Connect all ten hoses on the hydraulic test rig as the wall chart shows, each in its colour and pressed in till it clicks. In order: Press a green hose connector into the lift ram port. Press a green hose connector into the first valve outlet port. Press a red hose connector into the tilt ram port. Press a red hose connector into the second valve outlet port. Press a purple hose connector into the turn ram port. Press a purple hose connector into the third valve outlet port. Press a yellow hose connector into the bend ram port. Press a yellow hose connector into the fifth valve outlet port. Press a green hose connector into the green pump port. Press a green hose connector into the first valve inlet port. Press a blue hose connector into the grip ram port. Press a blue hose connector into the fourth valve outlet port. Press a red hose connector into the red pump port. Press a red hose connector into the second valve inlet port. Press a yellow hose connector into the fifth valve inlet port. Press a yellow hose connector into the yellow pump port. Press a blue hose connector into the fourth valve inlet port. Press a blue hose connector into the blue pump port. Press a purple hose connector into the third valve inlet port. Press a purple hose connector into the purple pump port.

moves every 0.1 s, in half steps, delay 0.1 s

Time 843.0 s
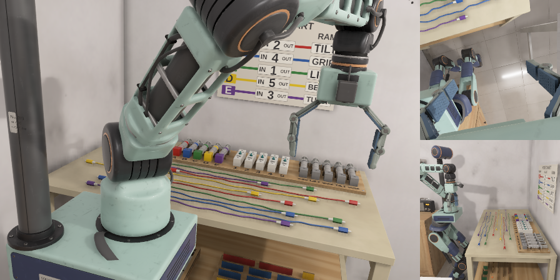C517 R562559413501600500596499471138e504492346

hold
R502506514497496500500
R507516537494492497491
R512528564489484494500
R517536584482474492474e561486577
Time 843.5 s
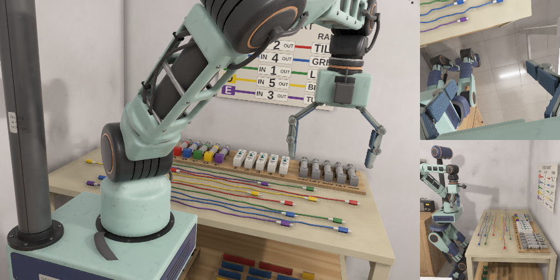C517 R563561419502600497597497475135e506491349

R519540599477466489500e570488599
R521542605474460486473e570492614
R521544610471454483500e570502625
R522546612471454483470
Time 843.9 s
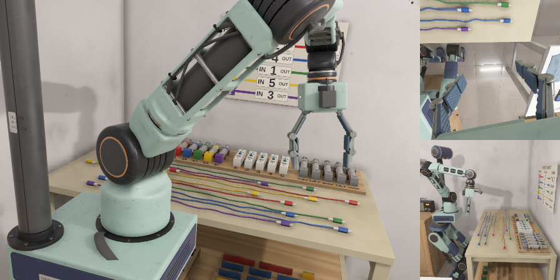C517 R567570440513597480599487504101e521489370

R522546612472456484500
R524546613472454484473
R524546613471454483500
R522548614471454483480
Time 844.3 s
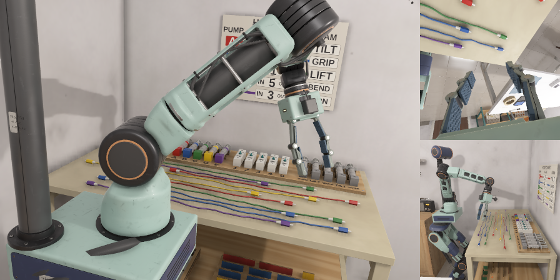C517 R572581465533588467590482540065e534494400

R522548614471454483500
R524546613471454483500
R524546613470452484500
R524548616470452484500
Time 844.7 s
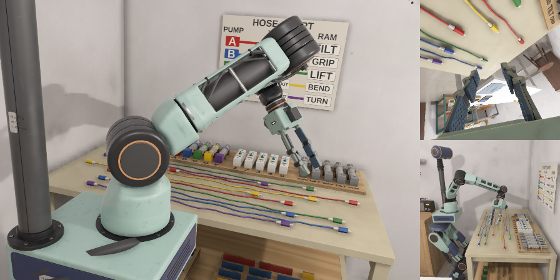C517 R576591490555575463569485571050e538506429

R521546605472456484500
R521542589474458486500
R521540565481466488500
R519542542490478492500
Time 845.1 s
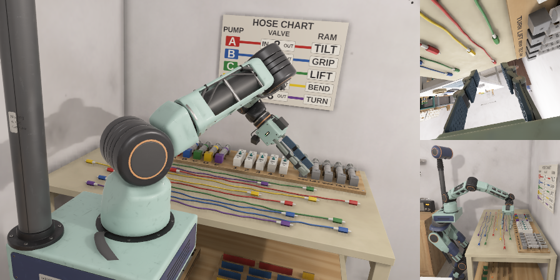C517 R580600511572561468543497590051e534520451

R516544521494488497500
R515544502496492498500
R511532498499494499500
R506514497
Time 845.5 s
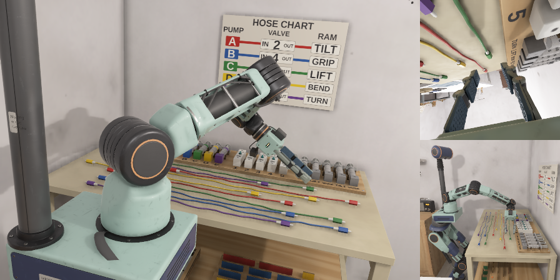C517 R584609515577558471535500594051e533528456

R501502499
hold
R500500500500500500491
R500504500
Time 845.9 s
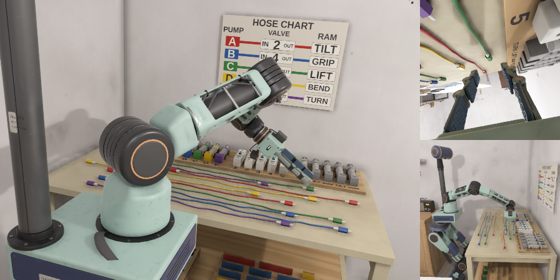C517 R584610515577557472534500594051e533529456

R503512500500498500479
R506518500500496500500
R506524500500494500491
R506522500
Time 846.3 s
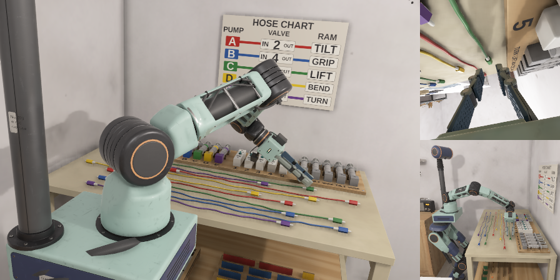C517 R585613515578557474532500595027e534530456

R504518499500498500500
R503514500500498500500
R501516501
R501512501
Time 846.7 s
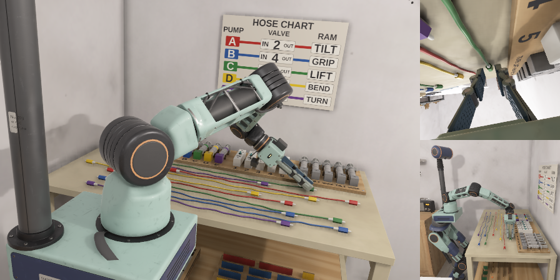C517 R586617515578557475530500595025e535532456

hold
hold
R500504500500500500476
hold
hold
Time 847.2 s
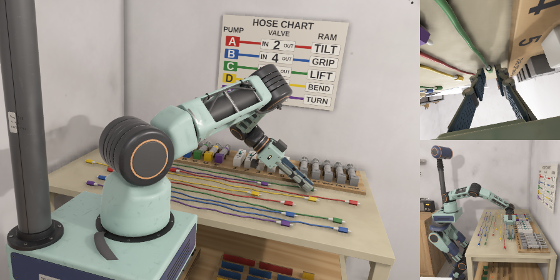C517 R586617515578557475530500595023e535532456

R499504499
hold
hold
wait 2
R494490500508506506500
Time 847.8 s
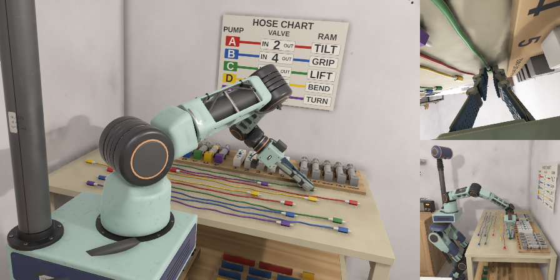C517 R586617515579557476530499595013e535533456

R493474501517514509500
R493452504525522513500
R491440505534526517500
R494446503539528519500
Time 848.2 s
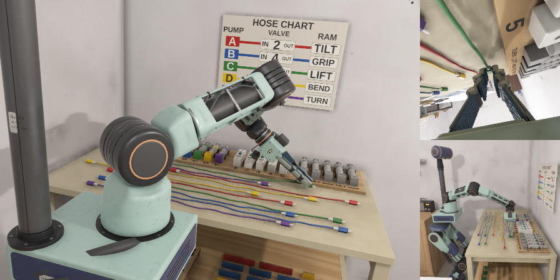C517 R584612516572564475540491591013e536529453

R500454500539530519500
R504462502537532520500
R507464502540532521500
R507466502539530519500
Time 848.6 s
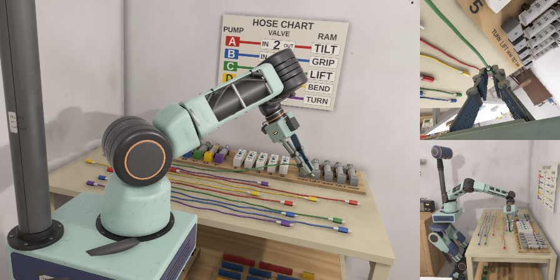C517 R584601516556581482561474575013e540522443

R507466502540530521500
R508470500540530521500
R511474501540530521500
R521478503539530519500
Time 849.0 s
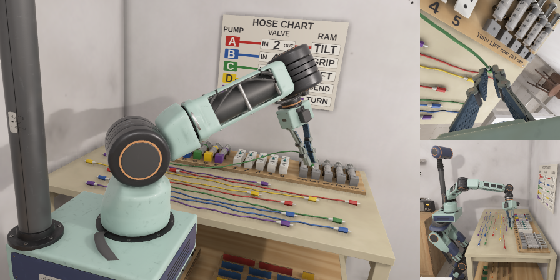C517 R586594516540592497581466549013e544519432

R529480506539530519500
R532488512540530521500
R529496520541530519500
R524498527540530518500
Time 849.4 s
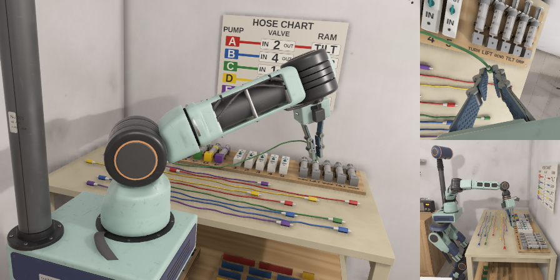C517 R591590518527595517594470519013e548520421

R521498529539530519500
R520502528539528519500
R517510525534526517500
R514524525529522514500e507516475
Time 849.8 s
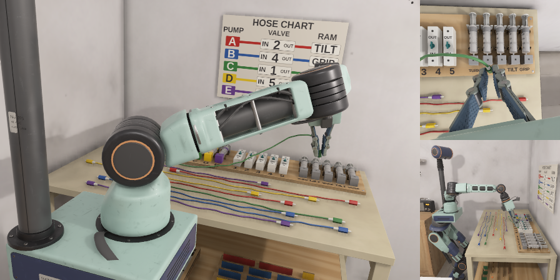C517 R596589524520590539598483490013e552526413

R511536525525518510500e504506486
R508542517521514508500e503506489
R504538510515510508500e505510490
R501522504
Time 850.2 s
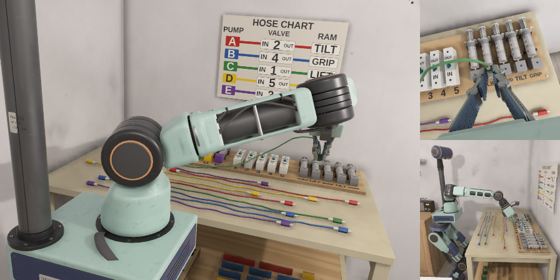C517 R598596529518583553596496473013e554529410

hold
R500500500500500500500
R500500500
hold
R499504501
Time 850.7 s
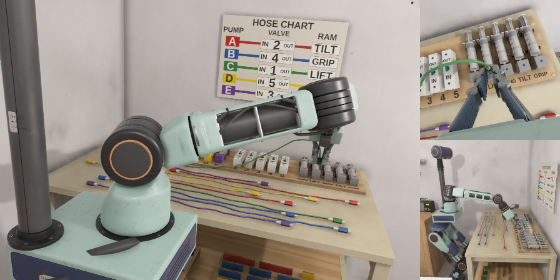C517 R599599529517581555596499471013e554530409

R496512501
R494518500e497494503
R497512500
hold
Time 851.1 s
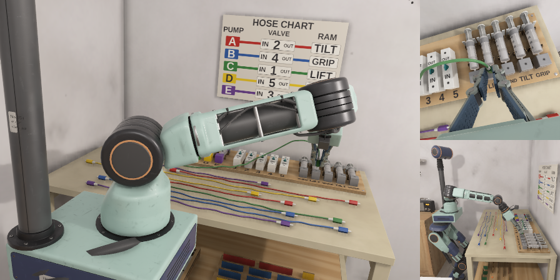C517 R598602530517582555596499471013e554530410

hold
hold
R499504499
R499508499
R500512500
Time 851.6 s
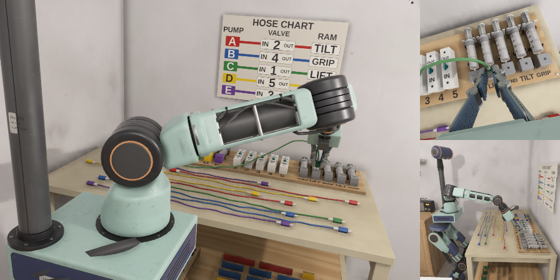C517 R598602530517582555596499471013e554530410

R500514500
R499516499
R499520499
R499526499
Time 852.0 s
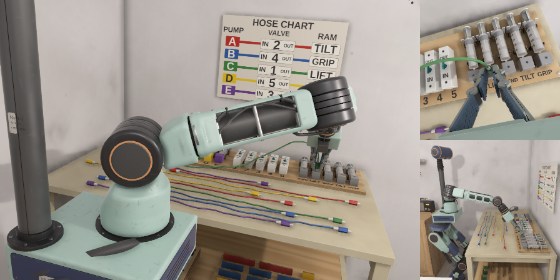C517 R598604529518581556596499471013e554530409

R499528499e500500508
Re500500508
R499518499
hold
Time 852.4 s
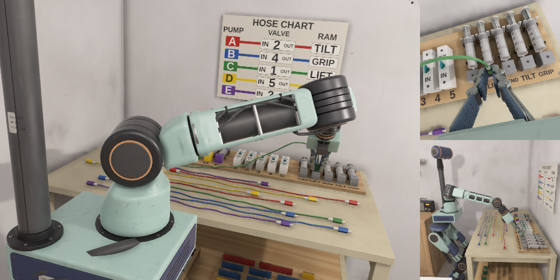C517 R598605530518580557596499471013e554530410

hold
R499508499499500501500
R500498500500500500500
R500496500
hold
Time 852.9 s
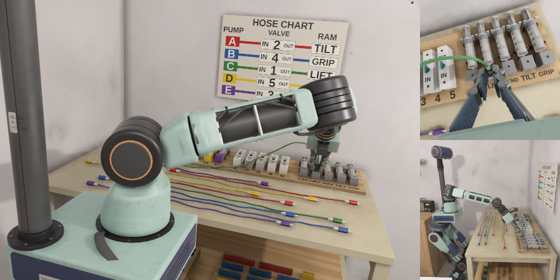C517 R598605529518580557596499471013e554530409

hold
R500498500500500500515
hold
hold
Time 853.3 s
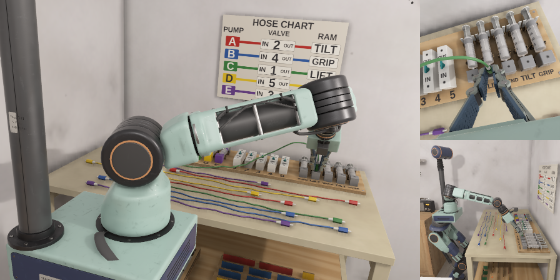C517 R598605530518581556596499471015e554530410

hold
hold
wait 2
R495478486498504504500
R489454473495508510500
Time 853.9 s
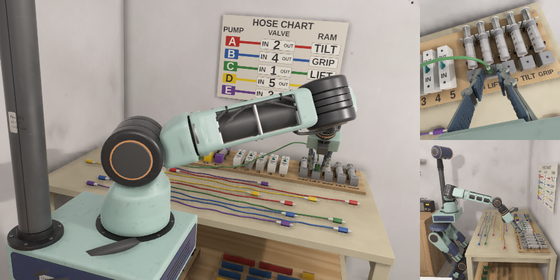C517 R598605530518581556596499471028e554530409

R469426466491514517500
R445418469485520525505
R419418482481526530500
R400428496478530536507
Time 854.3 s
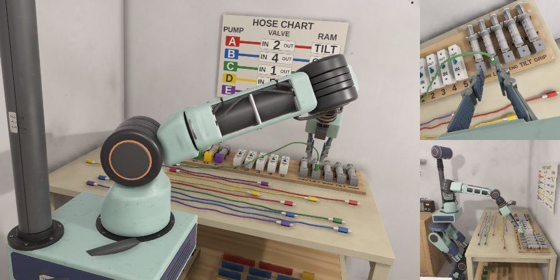C517 R591591523514586549592508461028e550519406

R386450511478532539500
R381470524478532539503
R375486532478530539500
R376496536478528536503
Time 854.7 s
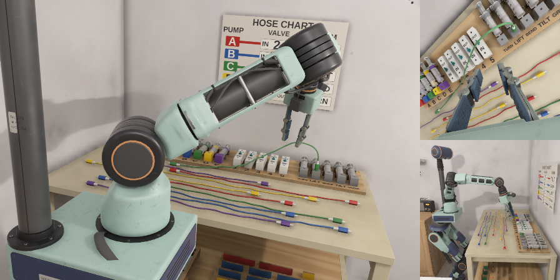C517 R568580524499594534576523439038e543508416

R378500537478530536500
R379498539478530536503
R376500539480530537500
R379500536480528534503
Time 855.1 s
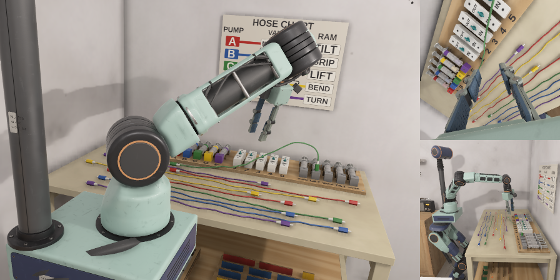C517 R541579532479596520552528419044e539509431

R378500537480528534500
R380502538481530536503
R382512536481532536500
R386528535480532537500
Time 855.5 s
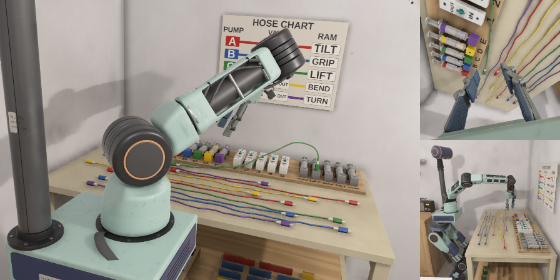C517 R514579539458590512525525406051e535513443

R398554533480530537500
R412576528480530537500
R428582522481530536500
R445574517486526529500
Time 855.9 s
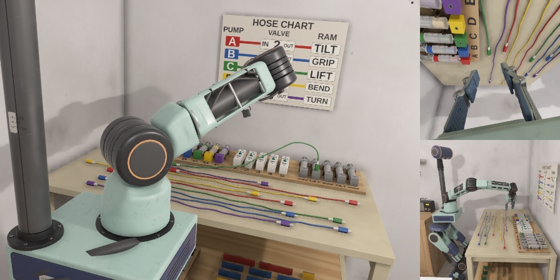C517 R491590546438578510497511401051e535523451

R463564512492518518500
R473556508495508510500
R481546506498504504500
R487540504500504503500
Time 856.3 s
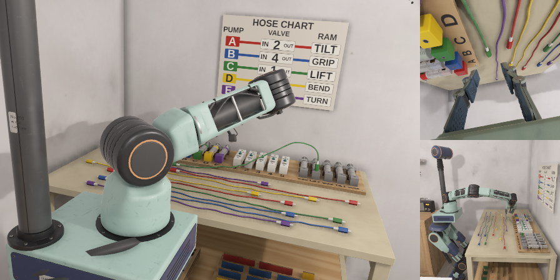C517 R481604549428568513483501401051e537535454

R492524500500502503500
R497508500
R500500500
hold
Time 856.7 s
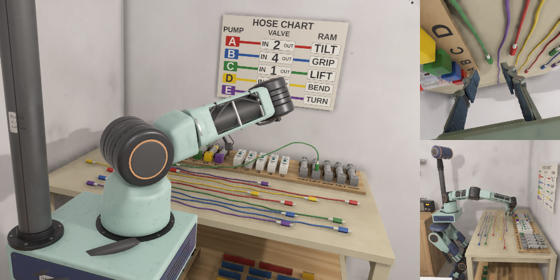C517 R479610549427567514481500402051e537538455

R500502500500500500491
R497506500
R496512498501500501477
R493520498501498504500
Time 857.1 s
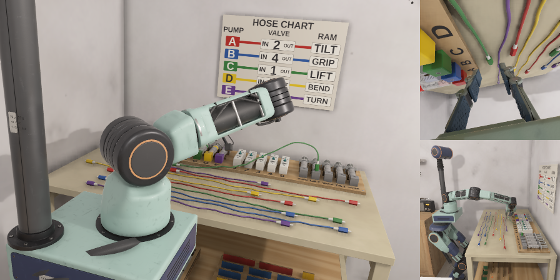C517 R479611549427567514481500402039e537539455

R493522498501498504488e498512504
R493520498
R496514498
R500514500
